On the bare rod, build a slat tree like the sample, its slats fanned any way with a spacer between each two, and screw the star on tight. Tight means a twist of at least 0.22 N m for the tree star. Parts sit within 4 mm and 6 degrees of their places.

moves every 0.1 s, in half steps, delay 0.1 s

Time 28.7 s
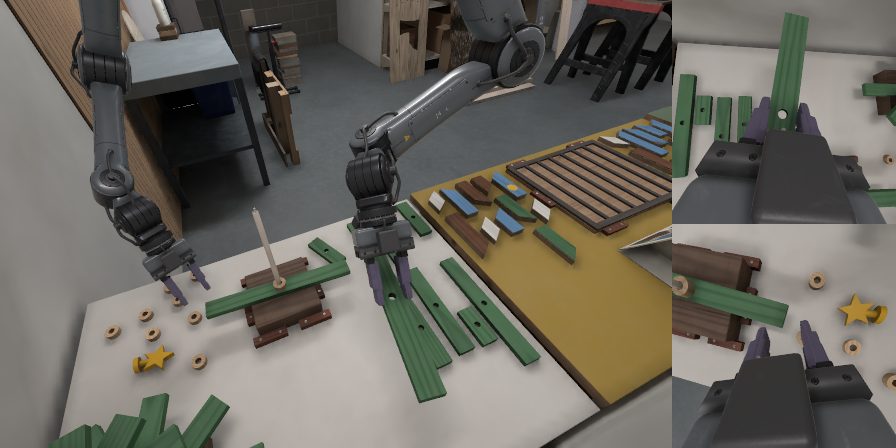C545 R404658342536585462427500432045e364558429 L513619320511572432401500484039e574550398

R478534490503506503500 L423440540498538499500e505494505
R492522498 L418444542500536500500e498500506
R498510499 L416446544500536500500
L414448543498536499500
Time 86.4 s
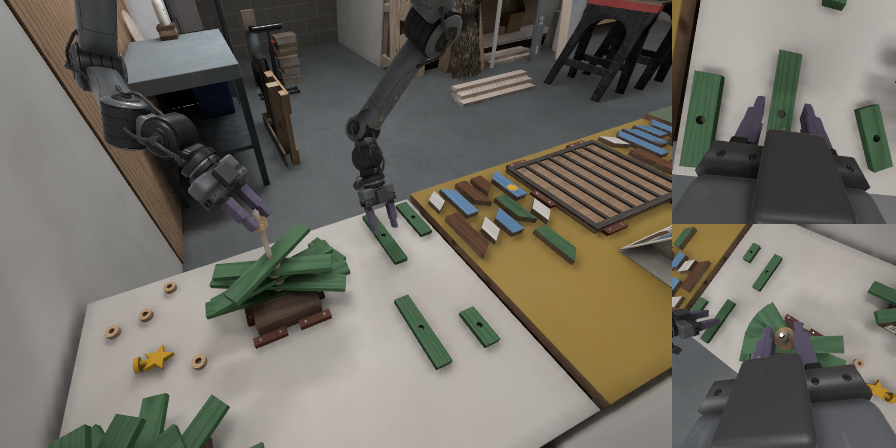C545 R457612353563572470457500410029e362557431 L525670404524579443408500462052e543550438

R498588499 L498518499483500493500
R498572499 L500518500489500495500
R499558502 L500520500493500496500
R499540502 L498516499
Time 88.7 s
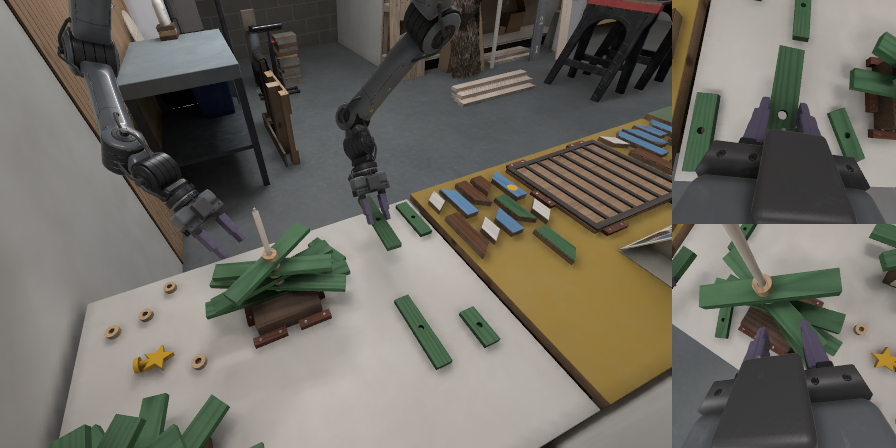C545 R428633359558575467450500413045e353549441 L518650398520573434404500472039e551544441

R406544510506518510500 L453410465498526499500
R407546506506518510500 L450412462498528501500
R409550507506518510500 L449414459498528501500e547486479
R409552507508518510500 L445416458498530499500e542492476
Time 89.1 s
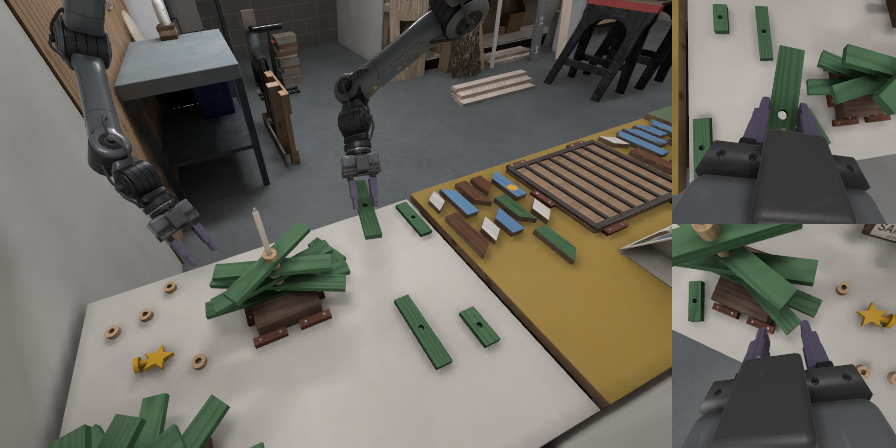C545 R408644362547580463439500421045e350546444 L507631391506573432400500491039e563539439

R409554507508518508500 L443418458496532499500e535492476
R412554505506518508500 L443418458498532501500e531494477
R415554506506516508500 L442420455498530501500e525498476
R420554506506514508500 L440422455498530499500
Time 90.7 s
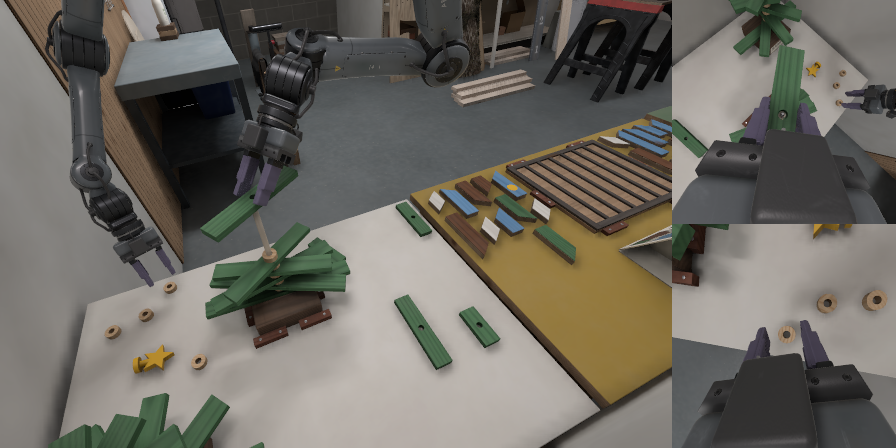C545 R374665364533586462425500434045e351548440 L453593352461572442417500555039e548558420

hold
hold
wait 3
L500502500
L502504501
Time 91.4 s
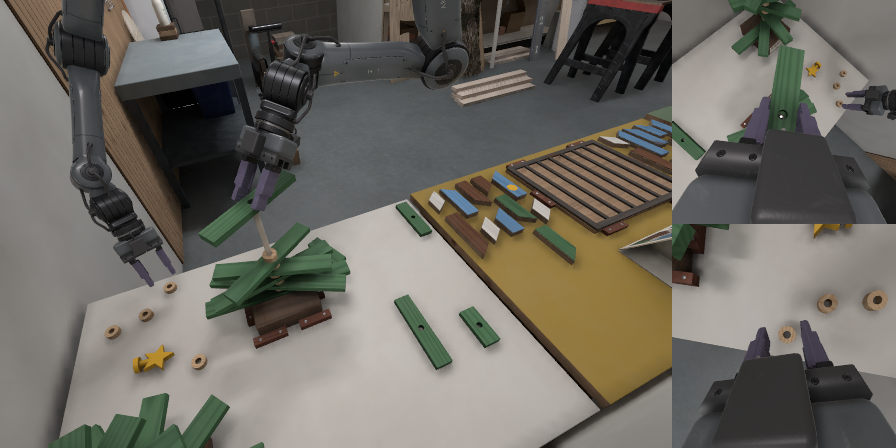C545 R375665364533586462425500434045e351548440 L453594352461572442417500555039e548558420

L502506501
L499510502
L500512500
L500510500
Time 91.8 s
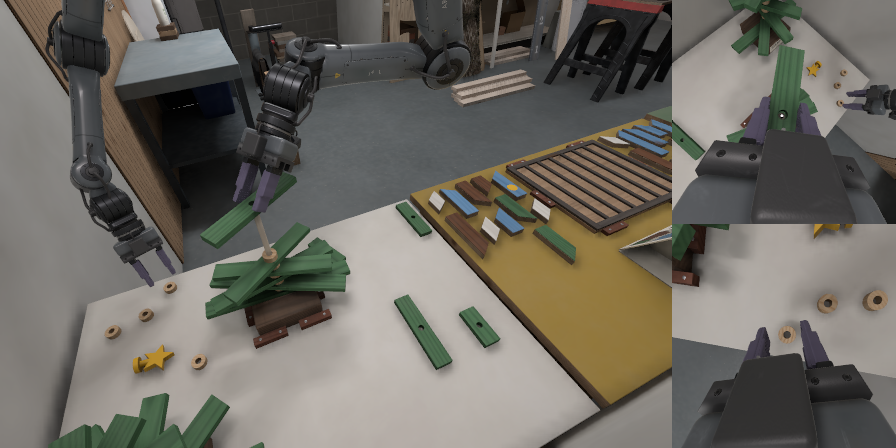C545 R375665364533586462425500434045e351548440 L453596352462572442417500555039e549558419

L500510500
L500510500
L500508500
hold
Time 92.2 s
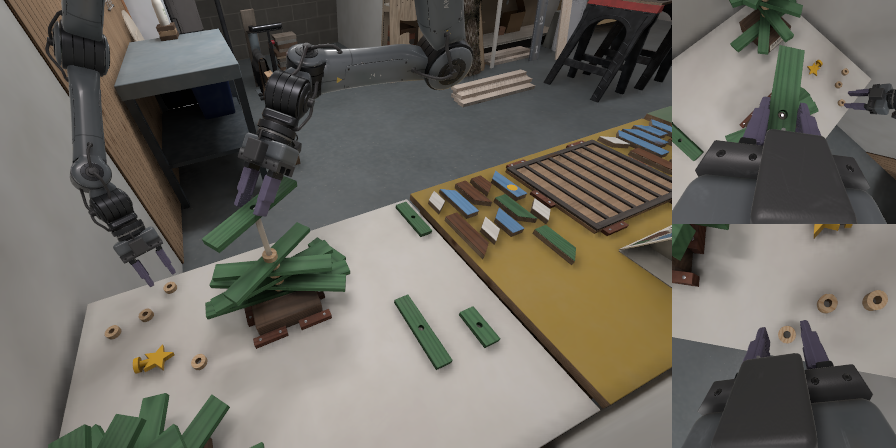C545 R375665364533586462425500434045e351548440 L453598352461572442417500555039e550558418

hold
L500502500
R501508498497500497500 L500510500500506500500
R501516498492500492500 L498522499500512500500
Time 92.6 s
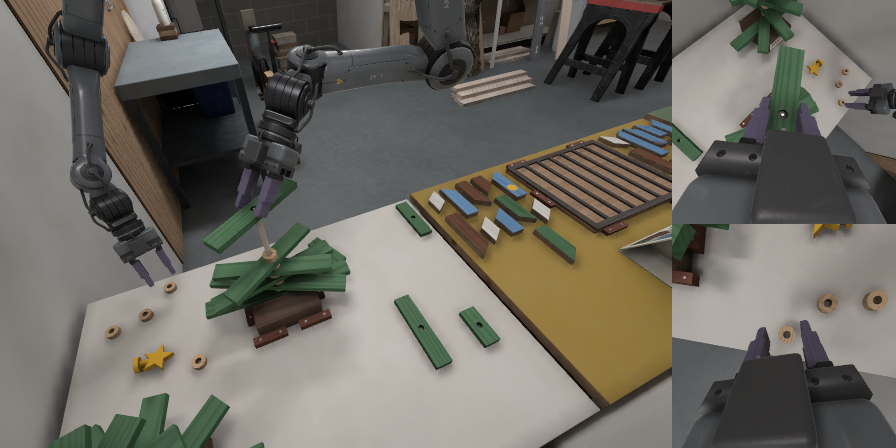C545 R375665364533586462425500434045e351548439 L453599352461572442417500556039e551558417

R503522497485500488500 L498542499500522500500
R501524498481500485500 L498558501500530500500
R501522498483500485500 L498568501499534502500
R500520500487500488500 L498572501499536502500
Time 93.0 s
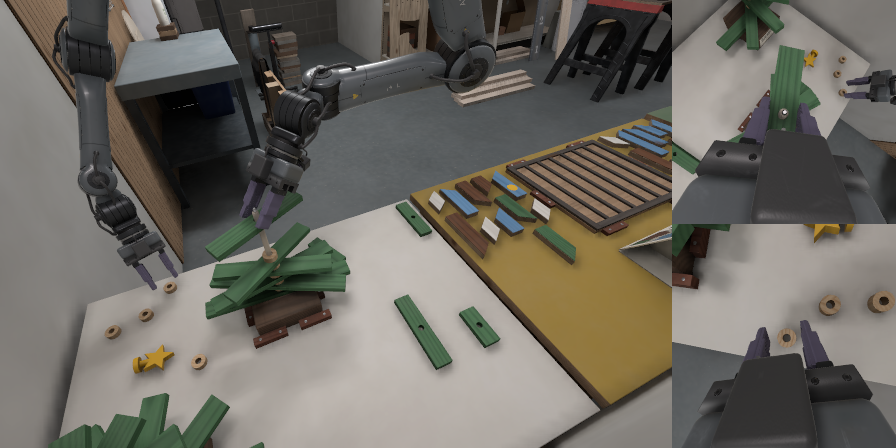C545 R375670363542578452425500434045e356552436 L452609353452572450428500570039e562556405

R500520500492500492500 L498566501500536500500
R498518499495500495500 L500560500502532501500
R498516499 L500550500502526501500
R500512500498500499460 L499536502500520500500
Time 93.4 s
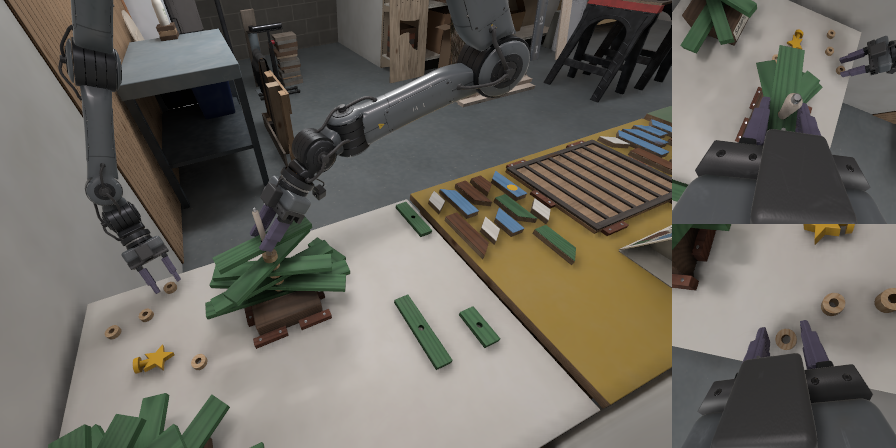C545 R375674363546572448425500434045e359555430 L452624353441572463447500585039e567554394

R500508500499500502460 L499524502500514500500
R500504500500500500460 L498516501500508500513
R500502500
L500502500
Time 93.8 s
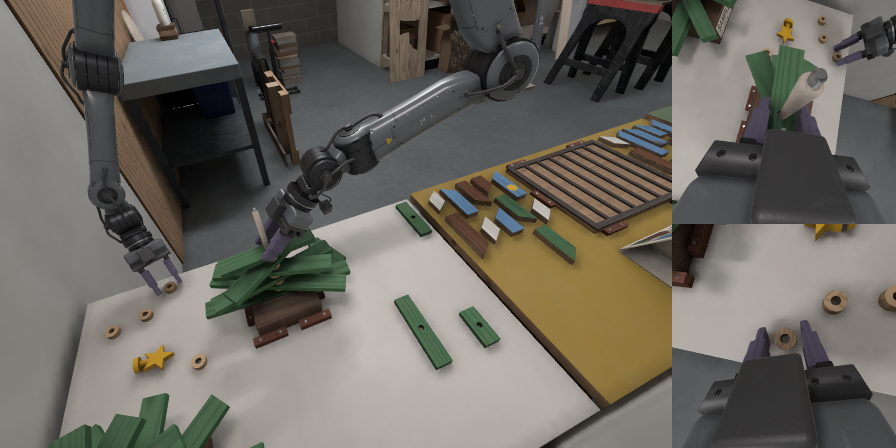C545 R375676363546572448425500434044e361556428 L452629353438572469455500589039e567554392

R499500502502500501463
hold
R500500500
hold
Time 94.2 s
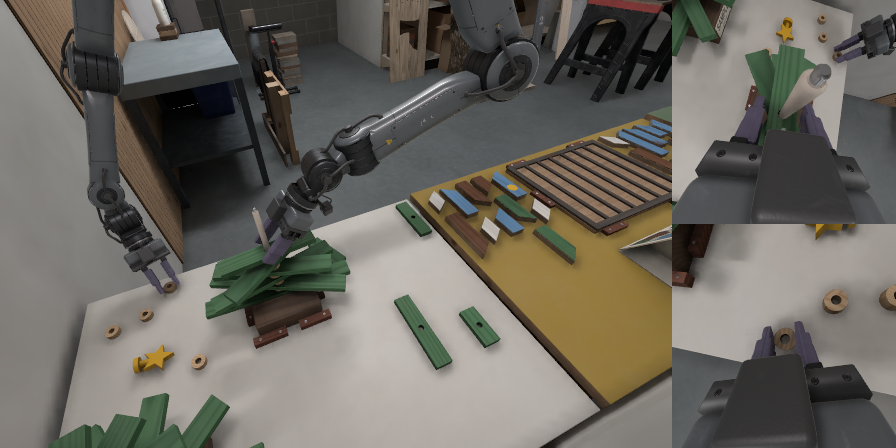C545 R375676363546572448425500434030e360556429 L452629353438572469455500589052e567554392

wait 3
R500488500 L513488506
R504470499 L530476512
R513446499 L557468519501496498500
R523426498498498499500 L577462521501490498500
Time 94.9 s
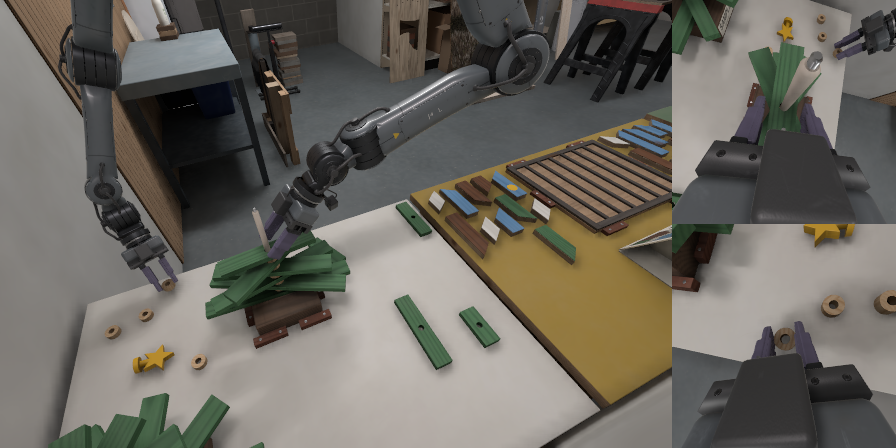C545 R376669363546572448425500434030e356552436 L459624355439572468454500589052e574550393

R538412496498494499500 L590472514502480499500e563444513
R551406495500490500500 L592486504503470497500
R558406493500490500500 L586500494503464497500
R562408492498488499500 L579512490503462495500
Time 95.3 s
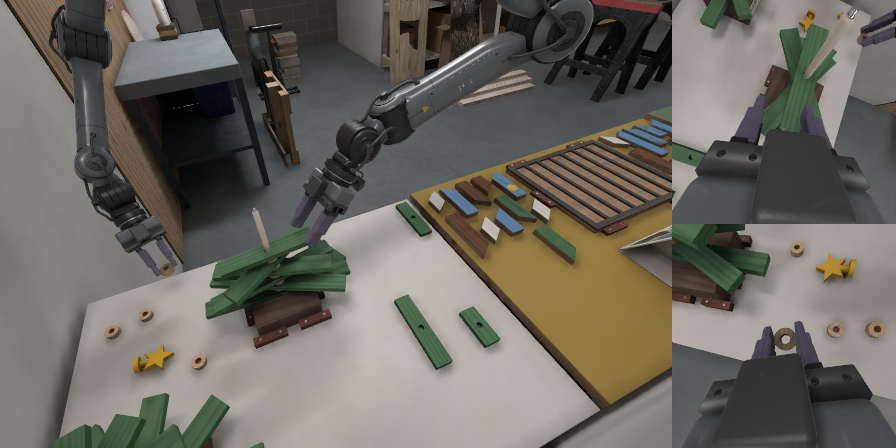C545 R386649362548573451429500430030e348543448 L479620357447574458437499578052e585539397

R567412491499488498500 L574522485503462495500
R569414489501488498500e476474504 L569526481503462495500
R573418490500486500500e478480496 L563530480503464497500
R573418490498486499500 L560532479503464497500
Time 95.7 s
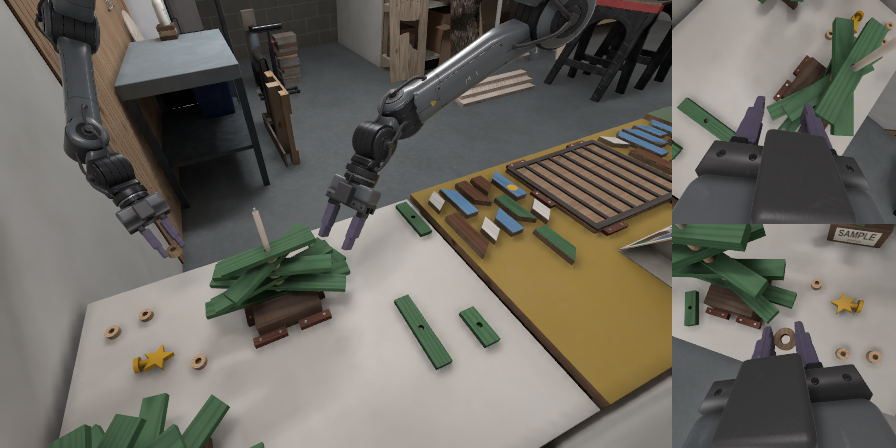C545 R401630360552573455436500423030e343538450 L494626353463577448418500558052e586537402

R575420491501486498500 L558532478505464495500
R575420491501486498500 L555534480505462495500
R577422490500486500500 L552536477505462497500
R579424490500486500500 L549538478506464500500
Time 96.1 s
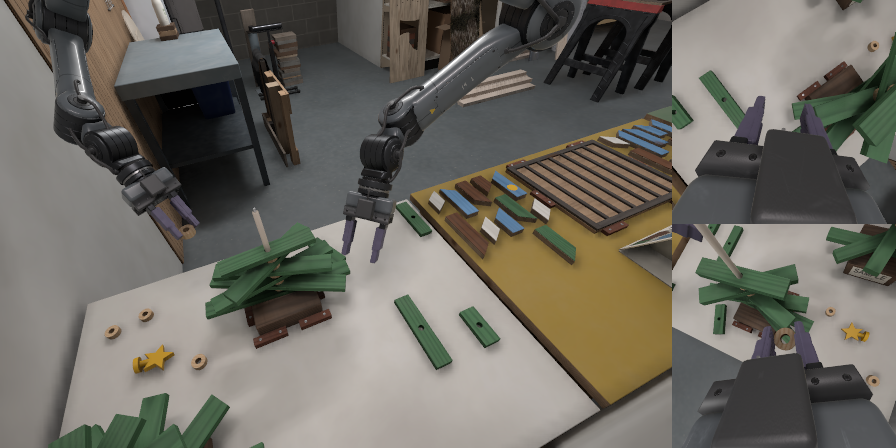C545 R418612358557572461444500417030e342538447 L506633348481580443405500532052e583539407

R580424488500488500500 L550538474506464500500
R581426491501488498500 L550540474505464497500
R581432491501488498500 L550542476507464498500e477520502
R582438489500490500500 L550544476506464500500e478520498
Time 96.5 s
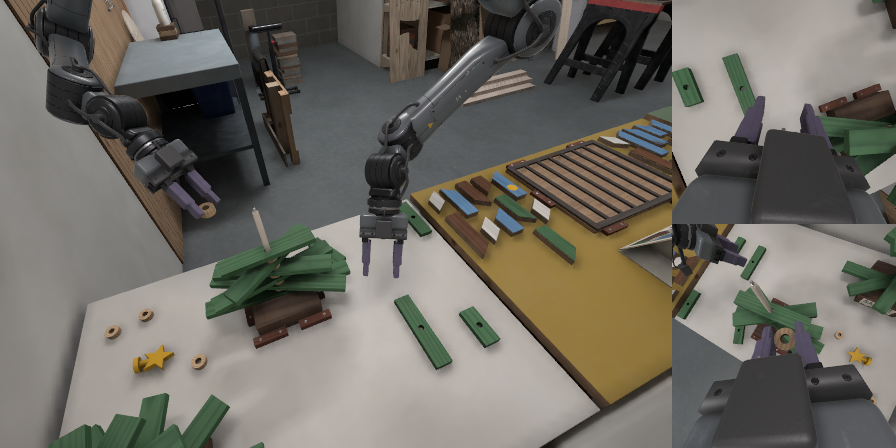C545 R436596356561572466452500413030e346544437 L517643343497583444400500505052e578543409

R582456489500492500500 L551546470506464500500
R575478491500492500500 L551550472506464500500
R562498492500494500500 L554554469506464502500
R552514493 L554556467506466502500
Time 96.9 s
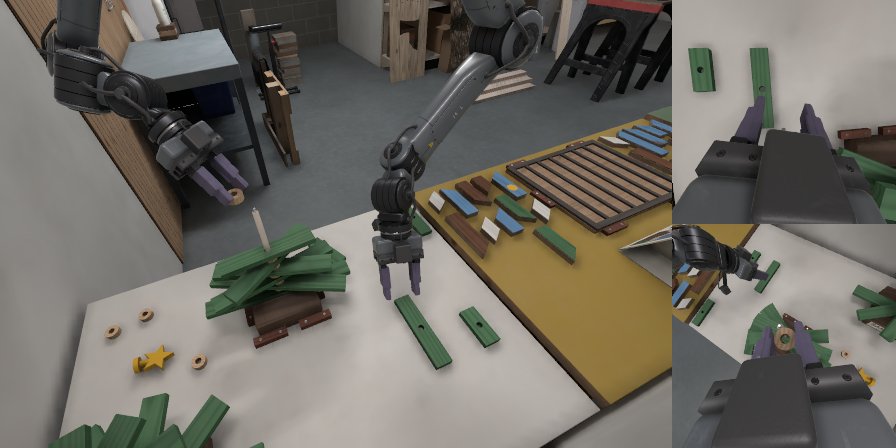C545 R452590354562572470456500410030e355552426 L529654336512585449403500477052e572549408

R532520496 L549552470506472502500
R513518499 L542546476504478501500
R502512501 L528534481502486501500
L518520488
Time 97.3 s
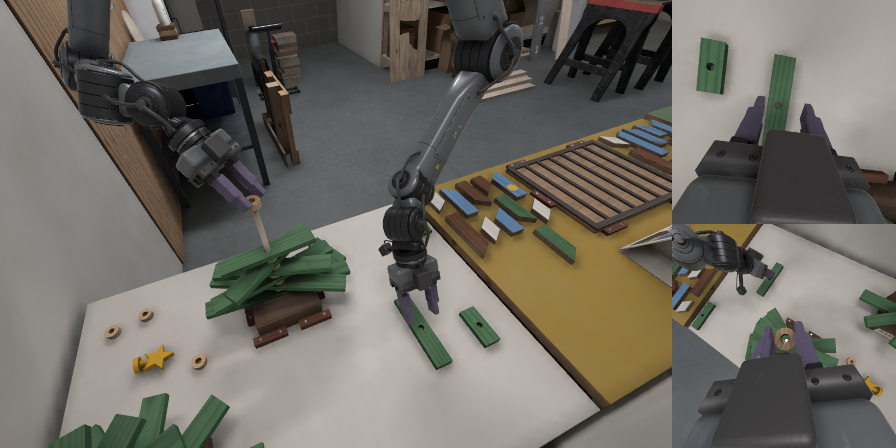C545 R456594353562572470457500410030e359555426 L538664330519587454408500461052e566554406

L510508494
hold
hold
hold
hold
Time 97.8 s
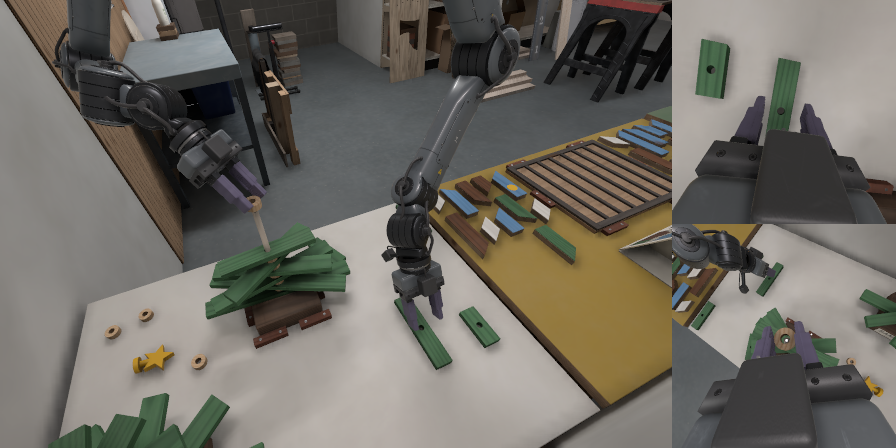C545 R457594353562572470457500410030e359555426 L539665329520587454408500461052e566554405

R498500499
R498504499
R498508499
R500512500
R500512500
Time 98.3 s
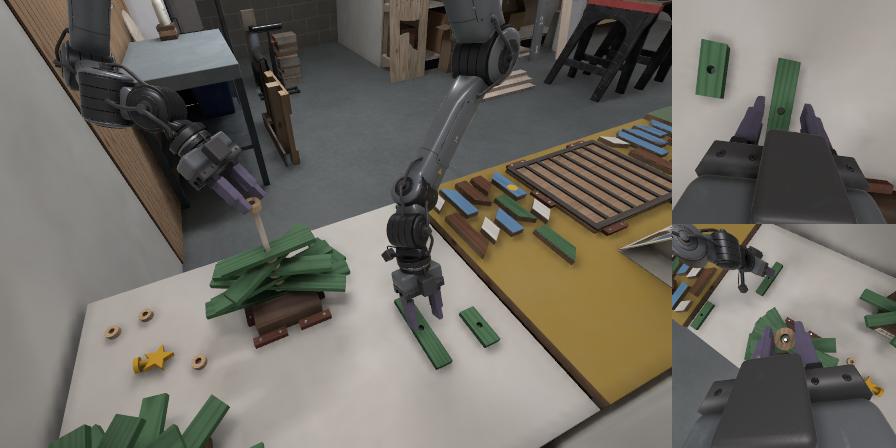C545 R456596353562572470457500410030e359555427 L539665329520587454408500461052e566554405

R500512500
R500510500
R500508500
R500506500
